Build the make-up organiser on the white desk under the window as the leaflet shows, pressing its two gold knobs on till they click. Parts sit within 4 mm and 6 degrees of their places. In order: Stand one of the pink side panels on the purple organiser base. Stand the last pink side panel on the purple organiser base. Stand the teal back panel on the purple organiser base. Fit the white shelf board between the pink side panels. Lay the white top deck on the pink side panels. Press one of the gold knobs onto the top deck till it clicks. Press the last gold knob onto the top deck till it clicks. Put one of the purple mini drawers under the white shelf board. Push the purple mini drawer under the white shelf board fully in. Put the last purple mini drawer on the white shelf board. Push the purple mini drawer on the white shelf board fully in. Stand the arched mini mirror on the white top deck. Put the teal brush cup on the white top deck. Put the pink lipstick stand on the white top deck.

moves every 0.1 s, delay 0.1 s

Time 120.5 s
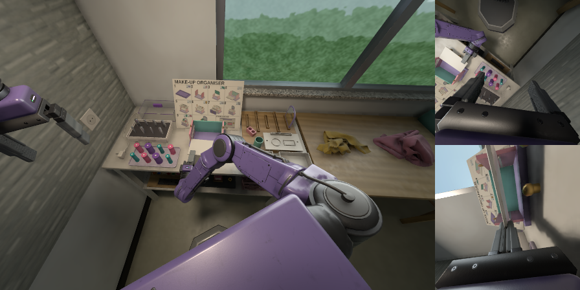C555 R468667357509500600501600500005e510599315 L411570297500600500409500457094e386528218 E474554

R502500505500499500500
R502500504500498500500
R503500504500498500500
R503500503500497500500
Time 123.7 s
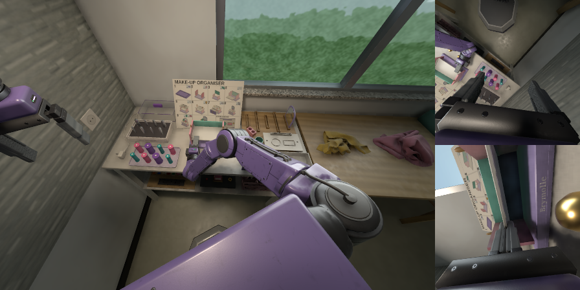C555 R471668382504500600500600500017e513597319 L411571297500600500409500457094e386528218 E474554

hold
hold
R500500500
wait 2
R500500494
R499499487
R498498477
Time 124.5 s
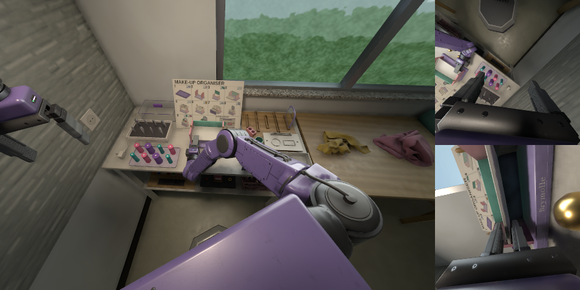C555 R471668381504500600500600500022e513597319 L411571297500600500409500458094e386528218 E474554

R498494471
R499483475e503486507
R500469484
R501455494499501500500
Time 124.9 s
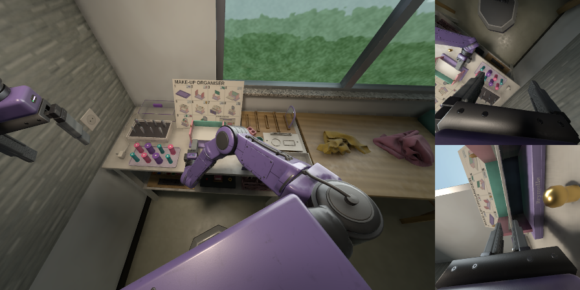C555 R470664372504500600500600500022e512594319 L411571297500600500409500457094e386528218 E474554

R504446500497502502500e514450517
R514446504489506505500e525442520 Le500500500
R524453506480510509500e540440521
R532466506472513513500
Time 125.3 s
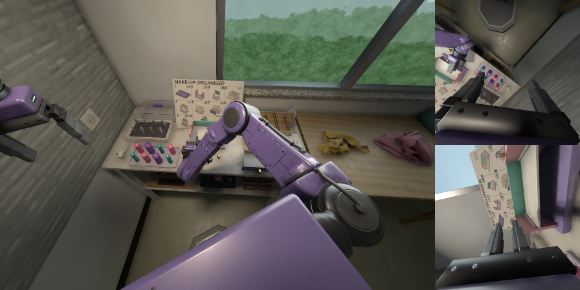C555 R473646371508509599496600491022e518577325 L411571297500600500409500458094e386528218 E474554

R535477506469514515500
R536487505468515516500
R535491504467515516500e564478508
R534493503467515516500e566487505
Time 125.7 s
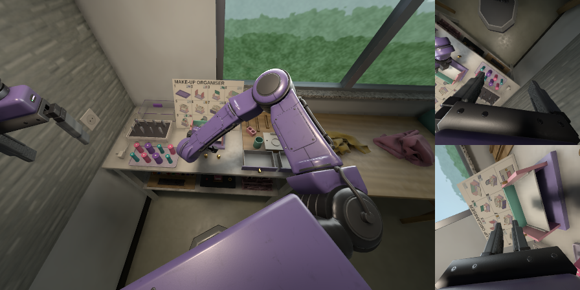C555 R485638373518548586474587458022e537559331 L411570297500600500409500457094e386528218 E474554

R533493502467515516500e565493501
R534492501467515515500e561498497
R534492501467514515500
R535492501467513515500
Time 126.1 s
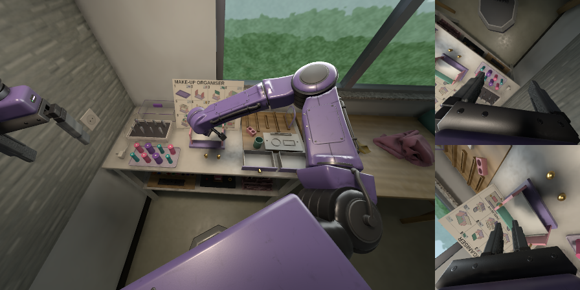C555 R498635373519581555449556435022e560556332 L411570297500600500409500458094e385528218 E474554

R538494501468512514500
R545496501469510513500
R552501501472506511508e545517486
R560508503478500509500e547521482
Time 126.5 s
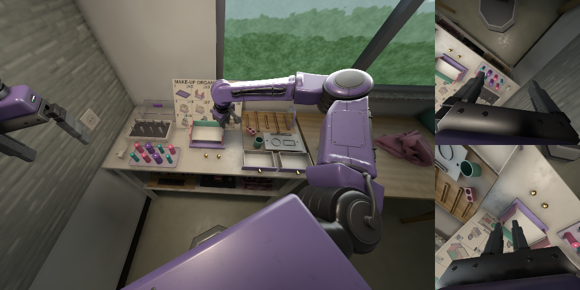C555 R512633373507598517433517428023e579558328 L411570297500600500409500457094e386528218 E474554

R567516504486493505500e544523480
R570523505493488502500
R570526504497485500500
R570527504499484500500
